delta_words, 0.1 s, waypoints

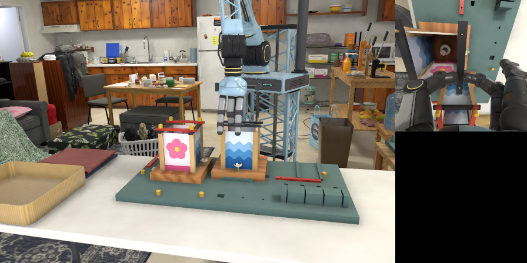R 121 311 1179, -1 100 -4, -24 -4 -97, 8, tips 0 -19 158, 30 94 177, 0 13 161, -30 97 176. Base. Camera 542, -1 27 96, 100 3 0

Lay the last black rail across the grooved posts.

R down 9 tipleft 1 close 8t500506497i500500500m500491495r500500500 B500500500
